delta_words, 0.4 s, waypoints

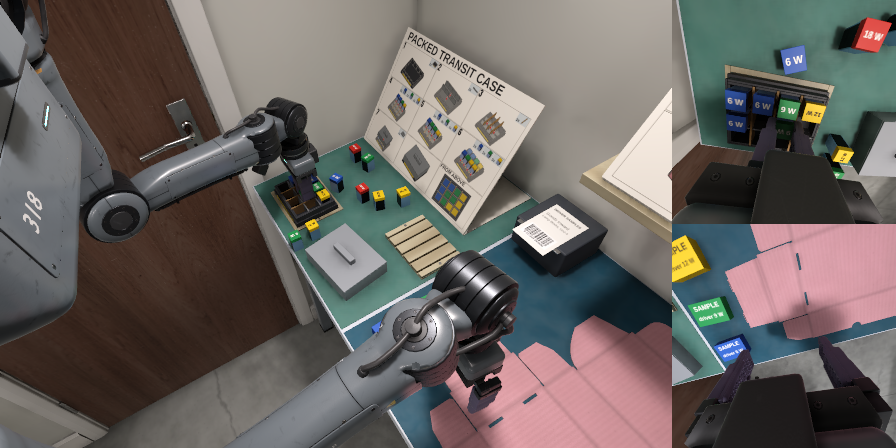R 94 605 235, 0 100 0, 37 0 -93, 94. L -165 690 713, 0 100 0, 47 0 -88, 23. Base. Camera 739, -10 75 65, 99 13 0

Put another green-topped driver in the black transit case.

R right 0 L down 1 tipaway 0 open 11 B500500500
